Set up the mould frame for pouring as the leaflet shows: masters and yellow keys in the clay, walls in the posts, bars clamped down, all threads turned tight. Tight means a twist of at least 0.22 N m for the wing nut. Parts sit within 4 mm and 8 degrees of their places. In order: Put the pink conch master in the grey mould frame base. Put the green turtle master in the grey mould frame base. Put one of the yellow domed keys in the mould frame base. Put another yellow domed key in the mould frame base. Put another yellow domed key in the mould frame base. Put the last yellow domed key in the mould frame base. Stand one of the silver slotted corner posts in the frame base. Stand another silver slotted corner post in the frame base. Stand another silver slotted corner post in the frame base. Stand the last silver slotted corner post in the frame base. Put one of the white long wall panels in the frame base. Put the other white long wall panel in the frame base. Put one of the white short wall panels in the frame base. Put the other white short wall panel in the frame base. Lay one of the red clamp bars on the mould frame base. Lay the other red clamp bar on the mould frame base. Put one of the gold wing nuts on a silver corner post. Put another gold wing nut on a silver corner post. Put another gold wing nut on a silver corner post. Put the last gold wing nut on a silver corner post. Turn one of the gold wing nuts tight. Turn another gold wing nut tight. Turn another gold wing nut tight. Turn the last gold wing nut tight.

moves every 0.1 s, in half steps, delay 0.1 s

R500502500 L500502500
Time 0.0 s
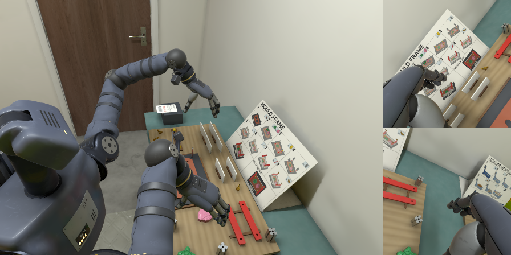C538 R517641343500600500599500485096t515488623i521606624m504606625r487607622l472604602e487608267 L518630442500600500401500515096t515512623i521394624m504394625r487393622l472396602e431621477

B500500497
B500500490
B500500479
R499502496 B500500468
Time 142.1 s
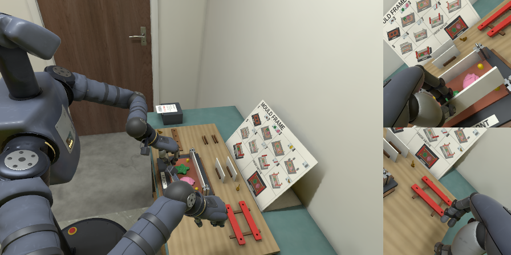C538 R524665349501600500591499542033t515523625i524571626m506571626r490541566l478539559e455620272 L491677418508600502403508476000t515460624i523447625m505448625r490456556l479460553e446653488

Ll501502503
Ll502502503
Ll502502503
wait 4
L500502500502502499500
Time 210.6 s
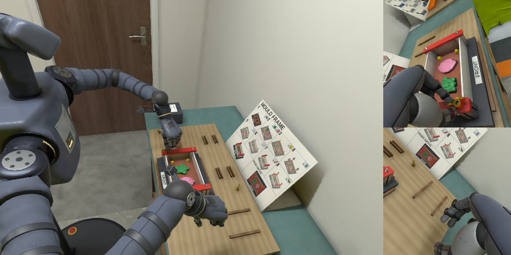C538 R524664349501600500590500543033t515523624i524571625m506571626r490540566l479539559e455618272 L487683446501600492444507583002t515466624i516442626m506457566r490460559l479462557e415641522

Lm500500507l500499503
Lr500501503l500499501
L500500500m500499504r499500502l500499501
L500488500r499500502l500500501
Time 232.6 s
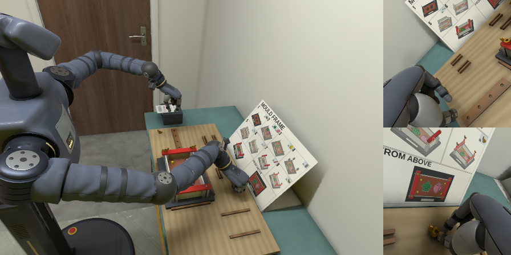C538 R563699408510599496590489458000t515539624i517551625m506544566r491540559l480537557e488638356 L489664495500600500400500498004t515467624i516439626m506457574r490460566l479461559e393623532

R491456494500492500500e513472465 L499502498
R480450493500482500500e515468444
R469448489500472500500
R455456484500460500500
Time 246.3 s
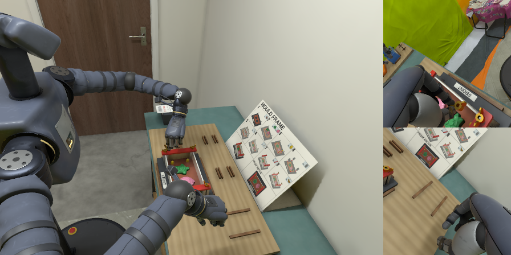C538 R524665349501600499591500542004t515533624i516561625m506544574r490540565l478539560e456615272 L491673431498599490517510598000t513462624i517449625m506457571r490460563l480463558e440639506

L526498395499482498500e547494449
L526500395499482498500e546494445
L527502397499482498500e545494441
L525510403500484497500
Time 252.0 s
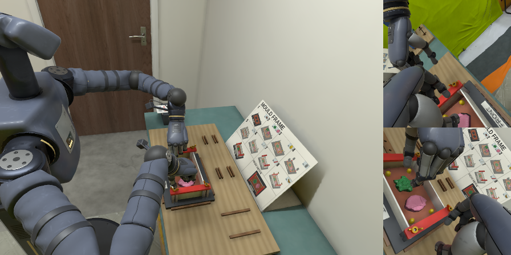C538 R500668389501600500568500573018t514524624i515570625m506544574r490540565l478539560e475619290 L492663421502600495493505600017t515476624i515430625m507457574r490460566l479461560e442632506

R482564526500492500500 L471508595507500502500e442490556
R493552510 L473520591505500504500e440490553
R498534501 L475538577505500504500
R499516498 L483558553
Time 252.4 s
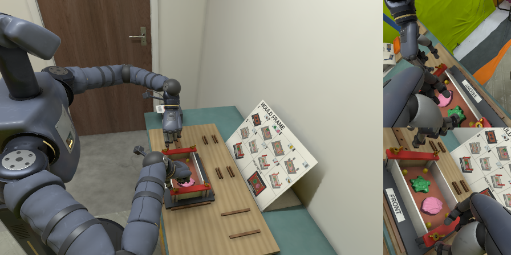C538 R497678392501600500566500575018t514524624i515570625m506544574r490540565l478539560e477624293 L486667440500600499493501600017t515476624i515430625m507457574r490460566l479461560e429632517

L490564530
L497554512
L500534503
hold
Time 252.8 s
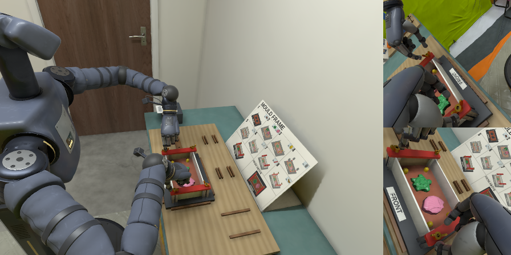C538 R498679392501600500566500575018t514524624i515570625m506544574r490540565l478539560e477624293 L484678444500600499493501600017t515476624i515430625m507457574r490460566l479461560e425636518

L500504500
hold
hold
R492500489 L500502513
R482500476 L499500528
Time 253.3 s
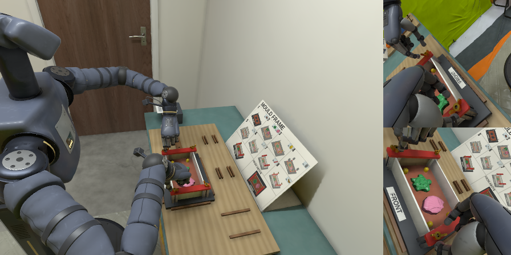C538 R497679392501600500566500575018t514524624i515570625m506544574r490540565l478539560e476624292 L485678445500600500493500600017t515476624i515430625m507457574r490460566l479461560e425636519

R474500469 L496498538
R474500469 L493500538
R482510479 L496510528
R492520489 L500520513
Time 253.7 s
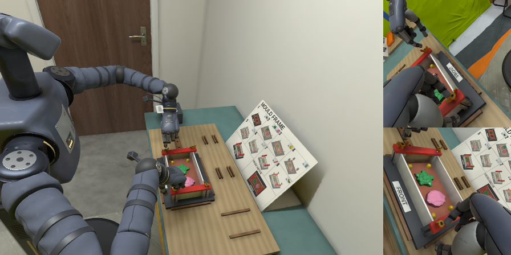C538 R492678386501600500566499575018t514524624i515570625m506544574r490540565l478539560e471624286 L484678452500600500493500600017t515476624i515430625m507457574r490460566l479461560e420636521

R498526497 L501524504
R500524500 L501524502
R497516502500496500500 L504516499502496499500
R492506506500492500500 L509506498502492499500
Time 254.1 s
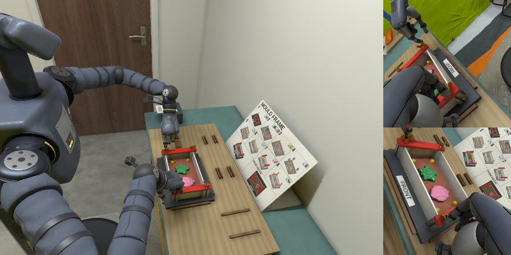C538 R492683385501600500565500576017t514524624i515569625m506544574r490540565l478539560e471626286 L484683454500600500493500600017t515476624i515430625m507457574r490460566l479461560e420637521

R492502509500490500500 L510502497500490500500
R496502511500490500500 L511502494500490500500
R498502514500488500500 L512502493500490500500i499498500
R499504516501488502500i501501501 L511502492500490500500i498496500
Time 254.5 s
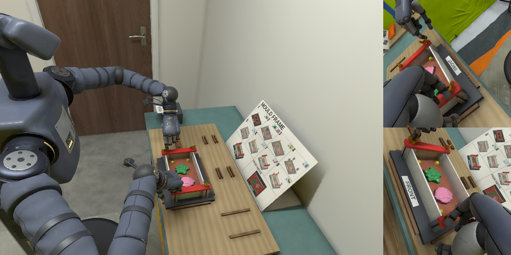C538 R491683386501600500560500580017t514524624i515569625m506544574r490540565l478539560e471626287 L485683453500600500486500599016t515476624i516434625m507457574r490460566l479461560e421637521

R501504514501490502500 L510502490500488500500
R504504512500490500500 L506502488500490500500i498493501
Ri500505501 L503504490500494500500
Li498492501
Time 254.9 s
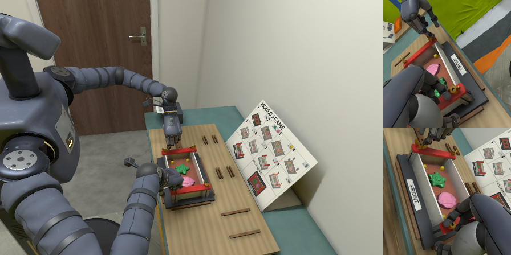C538 R491683389501600500554500584016t514524624i516567625m506544574r490540565l478539560e472626288 L487682451500600500479500598016t515476624i515433625m507457574r490460566l479461560e421637520

Ri499505500 Li499493501
Ri499505500 L500502497
Ri499506500
R504502502
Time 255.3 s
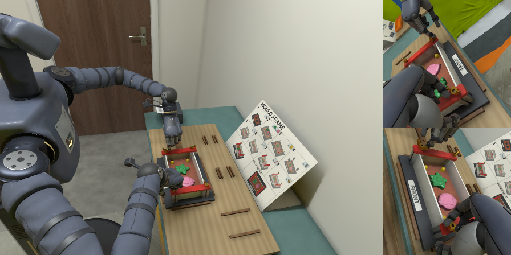C538 R491683389501600500554500584017t514524624i516568625m506544574r490540565l478539560e472626288 L487683451500600500479500598018t515476624i514430626m507457574r490460566l479461560e421637520

hold
R505502504500496500500i499505501 L498502494500498500500
R509502506500492500500 L496502488500494500500i500496500e498492504
R512502506500492500500e506488505 L493504488500490500500
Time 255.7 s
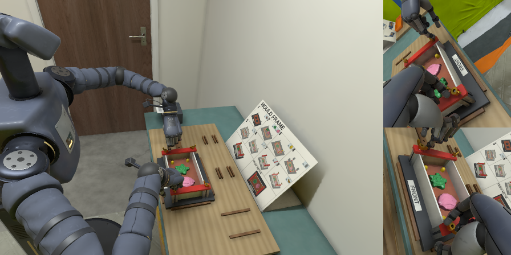C538 R492683389501600500552500585018t514524624i515570625m506544574r490540565l478539560e473625289 L487683450500600500477500597018t515476624i514429626m507457574r490460566l479461560e421637521

R515502504500492500500e505488504 L492504489500490500500i500497500
R516502501500490500500i499503500e503488500 L489504488500490500500i500498500
R516502498500490500500i499502500 L487502490500490500500i501500500
R518502497500490500500i499501500 L486502491500492500500
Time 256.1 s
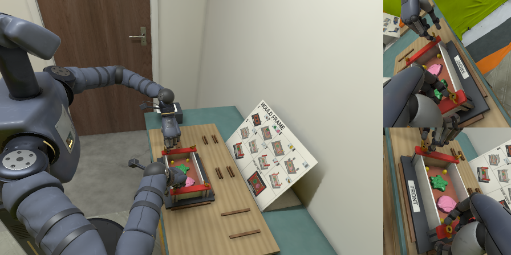C538 R494683390500600500546500589019t514524624i515572626m506544574r490540565l478539560e474623289 L485683448500600500470500595019t515476624i514427625m507457574r490460566l479461560e419636521

R517502492500490500500 L484502495500492500500i501501500
R516502491500492500500 L483502498500490500500i501502500
R514502489500492500500i499500500 L483502498500490500500
R512502486500490500500 L484502502500492500500i501503500
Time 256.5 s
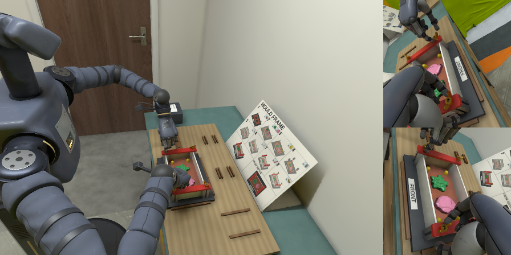C538 R497683389500600500539500592019t514524624i515573626m506544574r490540565l478539560e473622288 L482683447500600500463500593019t515476624i515427626m507457574r490460566l479461560e416636523

R509502486500490500500i499498499 L484504505500492500500i501504500
R506502485499492498500i499497499 L486504508500490500500i501505500
R504502485499492498500i499496499 L488504511501490502500i501506499
R499502486500490500500i500495499 L491502512501490502500i500507499
